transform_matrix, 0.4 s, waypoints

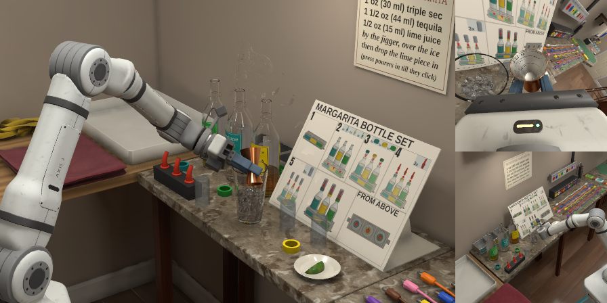R 635 201 171, 72 -55 -43, -25 -77 58, 30. Base. Camera 23 -1228 865, 33 86 -38, 93 -36 0
matrix: 0.652 -0.249 0.716 0.635 0.311 -0.774 -0.552 0.201 0.691 0.583 -0.427 0.171; gripper: 0.030
base: 0.000 0.000 0.000

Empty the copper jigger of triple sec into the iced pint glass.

matrix: 0.531 -0.271 0.803 0.637 -0.006 -0.949 -0.316 0.174 0.848 0.163 -0.505 0.098; gripper: 0.029
